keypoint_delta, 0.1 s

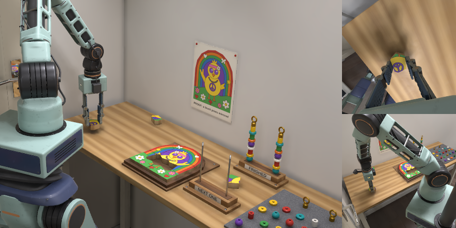R -272 796 1773, 0 100 1, 88 0 48, 40. Base. Camera 848, 2 39 92, 100 -4 0

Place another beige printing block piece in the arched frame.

R516473483507499496492499502 B500500500
